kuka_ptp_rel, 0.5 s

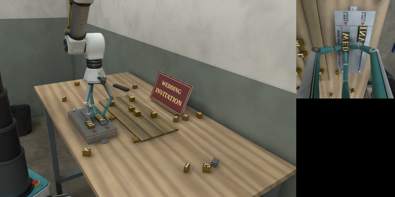R joints 5 108 -74 138 38 -36 -63, 176 -460 54, -1 -1 -100, -59 81 0, 24, tips 0 -21 199, 19 12 199, -10 6 196. Torso joints 534. Base. Camera -489 -1112 529, 78 48 -40, 53 -85 3

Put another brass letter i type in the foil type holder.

PTP_REL {A1 -0.59, A2 7.19, A3 0.50, A4 -3.84, A5 12.00, A6 8.98, A7 -2.57}
GRIP(32.1)
SET_index({index_x 0.6, index_y -0.1, index_z 0.0})
SET_middle({middle_x -9.3, middle_y 4.3, middle_z 2.2})
